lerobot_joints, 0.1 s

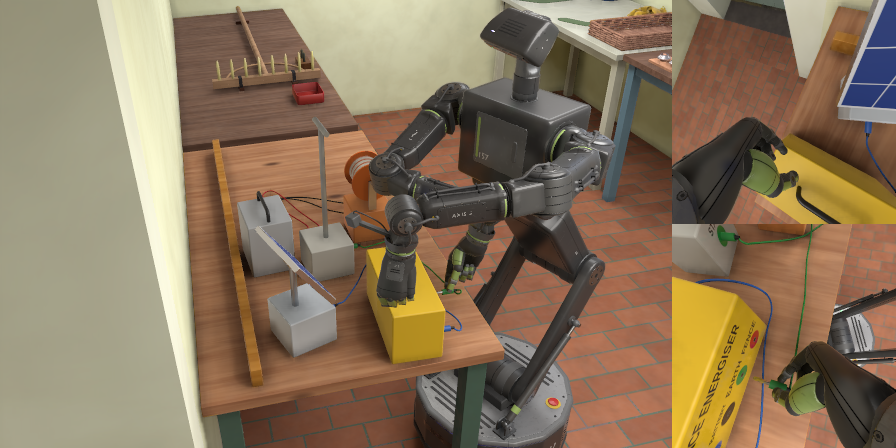R joints 72 -7 -97 101 58 -104 -116, 358 101 878, 66 29 -69, -36 -68 -64, 1, tips 17 35 124, 16 58 126, 7 45 63, -10 43 56, -22 42 51. L joints 102 22 -108 54 109 -83 65, 588 148 1009, -47 -40 -79, -66 -43 61, 16, tips 16 -25 125, 15 -68 125, 6 -44 75, -10 -40 66, -21 -39 60. Torso joints 426. Base. Camera 1345 998 1891, -50 -69 -53, -80 60 -3
{"right_j1.pos": 72.4, "right_j2.pos": -7.5, "right_j3.pos": -97.3, "right_j4.pos": 101.4, "right_j5.pos": 57.9, "right_j6.pos": -104.5, "right_j7.pos": -116.5, "right_grip.pos": 1, "right_thumb_x.pos": 16.5, "right_thumb_y.pos": 35.5, "right_thumb_z.pos": 124.0, "right_index_x.pos": 16.5, "right_index_y.pos": 58.1, "right_index_z.pos": 125.5, "right_middle_x.pos": 6.9, "right_middle_y.pos": 45.1, "right_middle_z.pos": 63.1, "right_ring_x.pos": -10.1, "right_ring_y.pos": 43.1, "right_ring_z.pos": 55.9, "right_little_x.pos": -21.8, "right_little_y.pos": 42.0, "right_little_z.pos": 51.0, "left_j1.pos": 102.2, "left_j2.pos": 22.0, "left_j3.pos": -107.8, "left_j4.pos": 54.3, "left_j5.pos": 109.1, "left_j6.pos": -83.2, "left_j7.pos": 65.2, "left_grip.pos": 17, "left_thumb_x.pos": 15.7, "left_thumb_y.pos": -24.9, "left_thumb_z.pos": 124.9, "left_index_x.pos": 14.8, "left_index_y.pos": -68.1, "left_index_z.pos": 125.1, "left_middle_x.pos": 6.2, "left_middle_y.pos": -43.8, "left_middle_z.pos": 74.6, "left_ring_x.pos": -10.0, "left_ring_y.pos": -40.2, "left_ring_z.pos": 66.2, "left_little_x.pos": -21.4, "left_little_y.pos": -39.3, "left_little_z.pos": 59.6, "t1.pos": 426.3, "forward.pos": 0.0, "left.pos": 0.0, "turn_left.pos": 0.0}

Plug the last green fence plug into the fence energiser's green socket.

{"right_j1.pos": 72.4, "right_j2.pos": -6.7, "right_j3.pos": -97.5, "right_j4.pos": 101.2, "right_j5.pos": 57.5, "right_j6.pos": -103.6, "right_j7.pos": -117.0, "right_grip.pos": 0, "right_thumb_x.pos": 17.8, "right_thumb_y.pos": 44.5, "right_thumb_z.pos": 121.1, "right_index_x.pos": 17.5, "right_index_y.pos": 47.8, "right_index_z.pos": 121.7, "right_middle_x.pos": 6.9, "right_middle_y.pos": 45.2, "right_middle_z.pos": 63.2, "right_ring_x.pos": -10.0, "right_ring_y.pos": 42.7, "right_ring_z.pos": 55.9, "right_little_x.pos": -21.3, "right_little_y.pos": 41.6, "right_little_z.pos": 51.2, "left_j1.pos": 101.2, "left_j2.pos": 13.6, "left_j3.pos": -109.9, "left_j4.pos": 52.3, "left_j5.pos": 106.0, "left_j6.pos": -82.7, "left_j7.pos": 65.0, "left_grip.pos": 16, "left_thumb_x.pos": 16.1, "left_thumb_y.pos": -24.3, "left_thumb_z.pos": 124.2, "left_index_x.pos": 14.6, "left_index_y.pos": -68.4, "left_index_z.pos": 125.0, "left_middle_x.pos": 6.1, "left_middle_y.pos": -43.0, "left_middle_z.pos": 74.5, "left_ring_x.pos": -10.0, "left_ring_y.pos": -40.2, "left_ring_z.pos": 66.8, "left_little_x.pos": -20.6, "left_little_y.pos": -39.3, "left_little_z.pos": 59.2, "t1.pos": 425.3, "forward.pos": -0.1, "left.pos": -0.1, "turn_left.pos": 0.0}
